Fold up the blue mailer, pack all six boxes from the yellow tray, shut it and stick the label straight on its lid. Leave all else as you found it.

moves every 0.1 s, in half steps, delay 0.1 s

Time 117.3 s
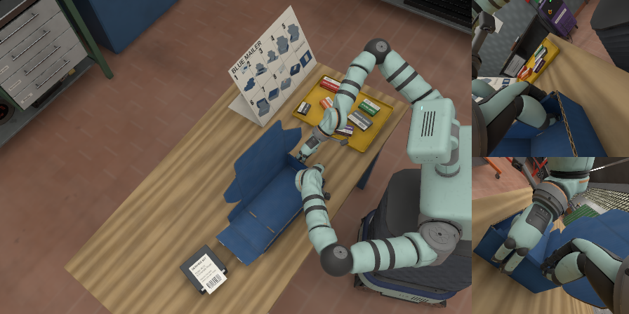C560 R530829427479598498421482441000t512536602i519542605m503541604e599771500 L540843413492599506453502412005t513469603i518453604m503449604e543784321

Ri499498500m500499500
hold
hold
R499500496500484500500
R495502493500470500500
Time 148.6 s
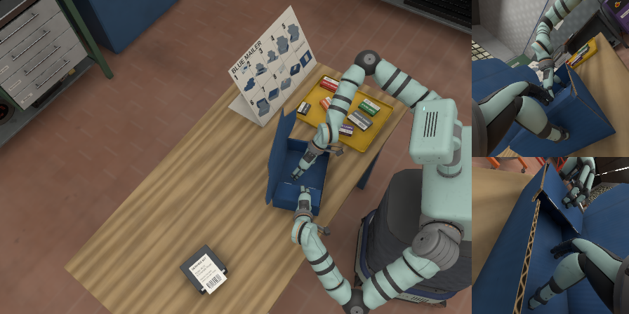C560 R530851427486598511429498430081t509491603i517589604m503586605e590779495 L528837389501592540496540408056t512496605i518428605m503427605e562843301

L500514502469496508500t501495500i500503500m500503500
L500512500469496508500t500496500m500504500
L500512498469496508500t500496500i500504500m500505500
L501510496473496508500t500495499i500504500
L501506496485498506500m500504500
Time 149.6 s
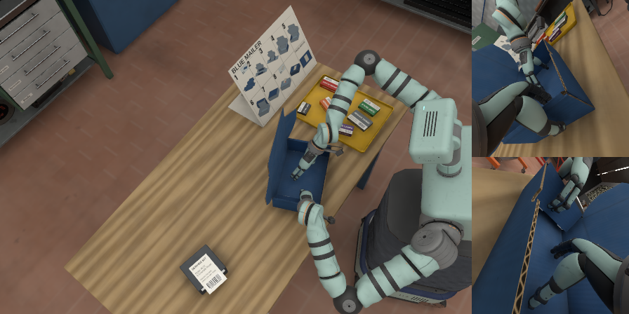C560 R530851427486598511429498430081t509491603i517589604m503586605e590779495 L528842386489599502498502400038t513484604i518435606m503433606e554829301

Lt500496499m500507499
Li500504500
R500498500500500500500 Lt500498500i500504500m500506499
Lt500498500i500504500
R500500500 Lt500496500i500504499m500506499
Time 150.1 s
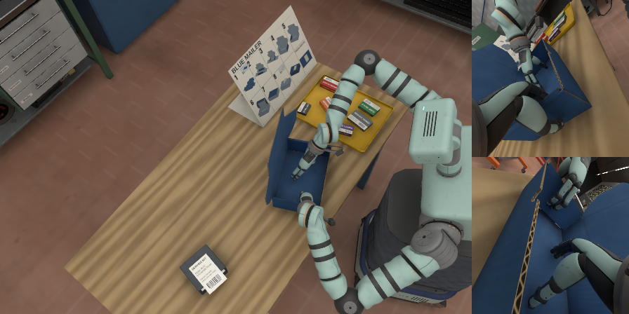C560 R530851427486598512429498430081t510492604i517589604m503588605e590779495 L528843385489599502498502400028t513479603i518440605m503438605e555829300

R504500501 Lt500495499i500504499m500505499
Lt501494499i500505499m500506499
Rt501501500i501499501 Lt501493499i500505499m500507499
Rt501505502i500496502m500498501 Lt501492499i500506499
Rt501508502i500494502m500497501 L502500498t501491498i500506499m500507498
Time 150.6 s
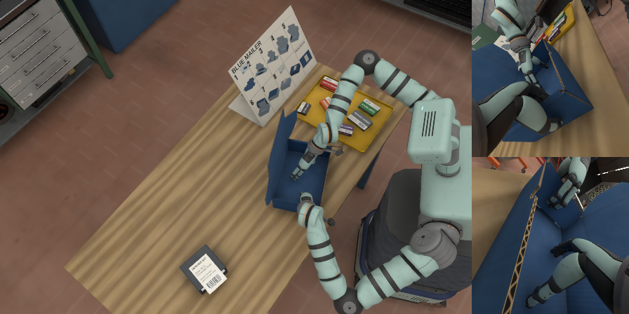C560 R530851427486598512429498430081t512491604i517589604m504589605e590779495 L528843385489599502498502400022t513477604i518444605m503441605e555829299

Rt501505501i500497501m500498500 L503500496t501489497i500507499m501508498
Rt501502501 Lt501488496i499508498m501509497
Ri500501500m500501500 Lt501487496
Rt501500500i500501500 Lt502486496i499509497m500509497
Rt501499500i500502500 Lt502485496m500509497
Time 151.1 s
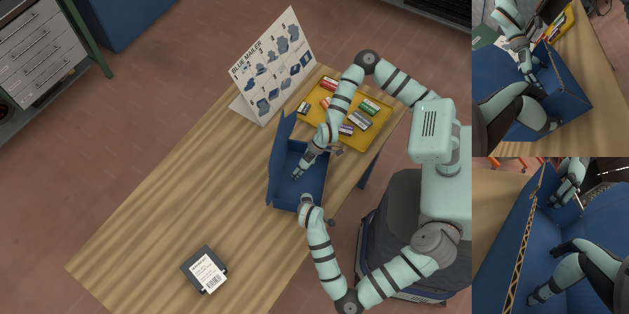C560 R530850427486598512429498430081t512493604i518586605m504587605e590779495 L528843384490599502498502400019t513476603i517446605m504442605e555829299

Rm500501500 Lt502484495i500510497m500510497
Lt502483495i500510497m500510497
Lt502482494i500511497m500511497
Rt500499500 Lt502480493i499512496m500511496
L502498500t503479493i499513496m500512496
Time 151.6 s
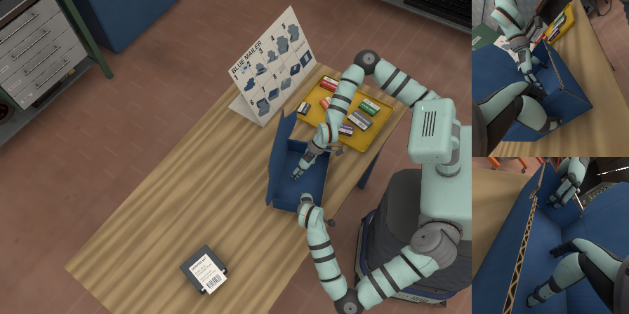C560 R530850427486598511429498430081t512492604i517586605m504589606e590779495 L528843384490599502497502400017t513475604i518447605m503443606e555829299

Lt503478491m501512495
L502498500t503477491i500513495m501513495
Lt503476491i500514495
hold
R502498500t501505502i500495501m500494500
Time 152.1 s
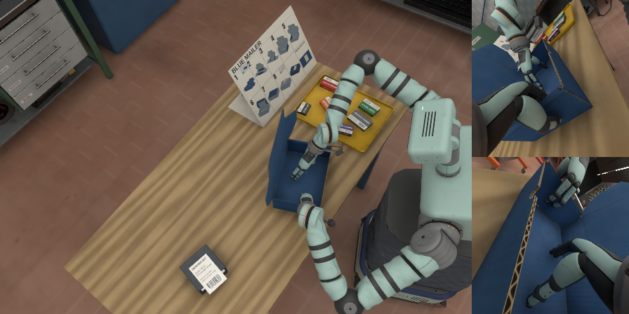C560 R530850427486598511429498430081t512491604i517586605m504589606e590779495 L528843384490599502497502400015t513474604i518448605m504444606e555829299

R502484500t501519504i500486502m500489500
R500464498t502536502i500476501m500484499
R501452494t502547496i500472498m500483499
R501450492t502537493i500478496
R497450490500494500500t499474498i500521498m500499501
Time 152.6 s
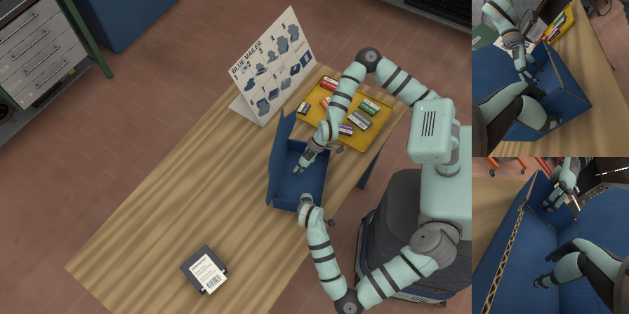C560 R530846426486598511429498430042t513516608i517566608m504575605e591775495 L528843384490599502497502400015t513474604i518448605m504444606e555829299

R492452485498488500500t499467501i500523500m500498501
R485454478496480501500t499475500i500514499m500495500 Lt503483494i499510496m500511495
R478456473494474501500t500492498i500504498m500494499 Lt503485495i499509497m500510496
R475460466494470501500i500499499m500494500 Lt503484494m500511495
R475462462493470503500t500504500i500496500m500495500 Lt503481493i500512496
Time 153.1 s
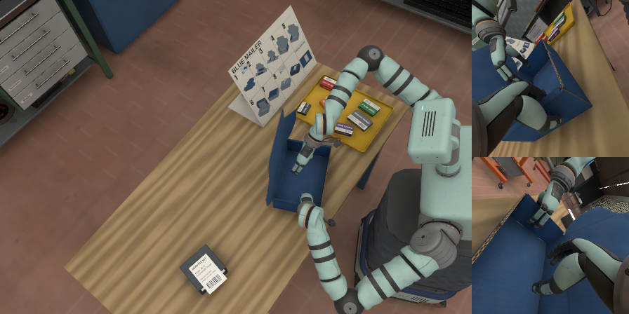C560 R526832421484599507440496420048t513508605i517573605m504564605e591772493 L528843384490599502497502400015t513474604i517448605m503444606e555829299

R475468464492476503500t500506500m500495500 Lt503478492i500513495m500512495
R477476464492482503500i500495500m500495500 Lt503477490i499514494m501513494
R479482463492490503500t500505500i500495500m500495500 Lt503477491
R483486463492496503500t500504500i500495500m500495500
R485488462489500505500t500504500i500495500m500495500e480508473
